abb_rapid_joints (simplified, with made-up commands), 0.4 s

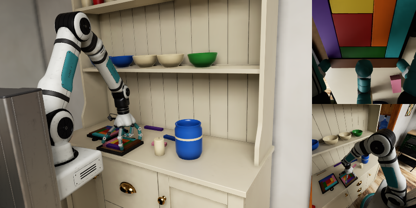R joints -6 24 117 -5 40 71, 520 36 28, -1 -6 -100, 48 -88 5, 125, tips 0 -119 127, 111 -37 130, 42 58 147, 13 -17 93, -69 -22 147. Torso joints 673. Base. Camera -454 -653 489, 86 46 -23, 45 -89 -6
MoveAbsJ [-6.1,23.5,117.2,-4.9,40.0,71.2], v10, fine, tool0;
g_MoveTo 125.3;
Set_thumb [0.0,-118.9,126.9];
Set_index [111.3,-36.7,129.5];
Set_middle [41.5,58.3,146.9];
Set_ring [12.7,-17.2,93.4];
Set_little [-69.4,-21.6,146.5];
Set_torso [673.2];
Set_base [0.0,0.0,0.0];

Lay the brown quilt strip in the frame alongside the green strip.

g_MoveTo 131.8;
Set_thumb [0.0,-119.1,127.7];
Set_index [111.1,-37.5,129.6];
Set_middle [48.4,67.1,147.2];
Set_ring [12.8,-17.2,93.1];
Set_little [-79.5,-25.1,146.9];
Set_base [0.0,-0.2,0.0];
